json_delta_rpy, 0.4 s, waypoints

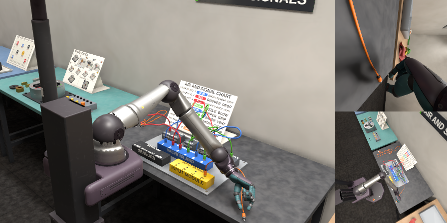R 439 -372 846, -63 -43 -65, 56 -83 0, 7, tips 15 31 124, 16 63 125, 6 43 74, -10 40 66, -21 39 59. Base. Camera -574 -838 1726, 69 61 -40, 67 -74 2

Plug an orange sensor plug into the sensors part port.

{"arm": {"position": {"x": 3.0, "y": 2.5, "z": -35.3}, "rotation": {"roll": -3.1, "pitch": 4.6, "yaw": -0.7}, "grip": 0.10, "thumb": {"thumb_x": 0.0, "thumb_y": -2.4, "thumb_z": 0.3}, "index": {"index_x": -0.6, "index_y": 1.7, "index_z": 0.4}, "middle": {"middle_x": -0.3, "middle_y": 0.4, "middle_z": -0.3}, "ring": {"ring_x": -1.0, "ring_y": 0.0, "ring_z": 0.4}, "little": {"little_x": 0.1, "little_y": -1.0, "little_z": 0.4}}, "base": {"forward": 0.1, "left": 0.2, "turn_left": 0.0}}
